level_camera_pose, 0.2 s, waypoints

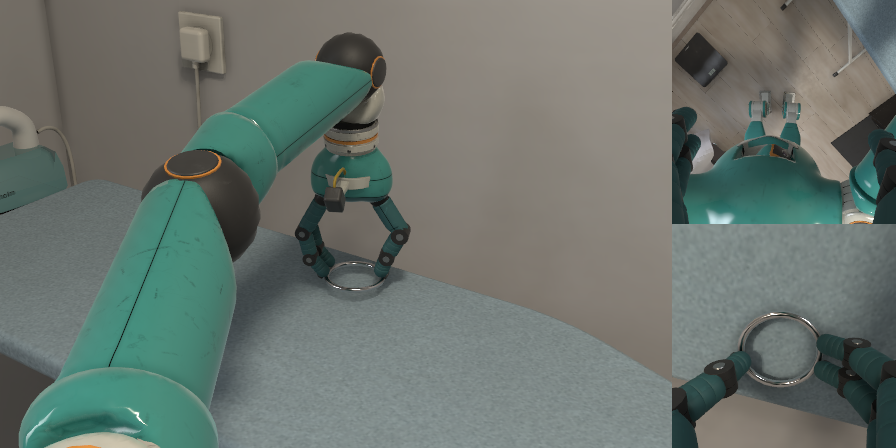R 15 473 918, 1 100 6, -98 0 21, 49, tips 0 -34 145, 12 33 146, -12 31 147. L -356 154 553, 0 100 0, 98 0 18, 126, tips 0 75 145, 12 -74 147, -12 -74 147. Camera 1385, 0 42 91, 100 1 0
R504618479501600506402500521049t500500500i500500500m500500500 L411539388500600500598500518126t500500500i500500500m500500500

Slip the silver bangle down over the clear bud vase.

R502610480501600509402499520034t500531489i500478494m500474492
